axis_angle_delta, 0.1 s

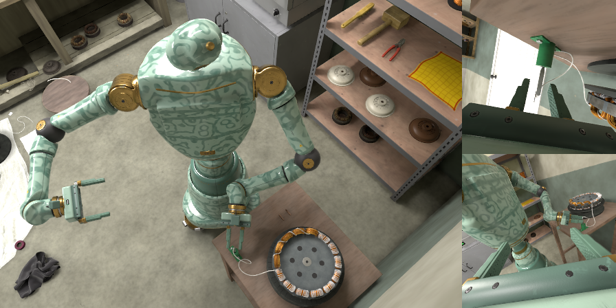R 350 -345 320, -22 96 -18, 97 20 -13, 110. L 486 76 79, 93 -15 -33, 17 99 3, 35. Base. Camera 809 109 1380, -48 -1 -88, 6 100 -5

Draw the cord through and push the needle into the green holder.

right position: 0.0 0.0 0.0
left position: -0.9 0.2 0.2; rotation: 0.83 0.49 -0.28 0.1
base: 0.0 0.0 0.0
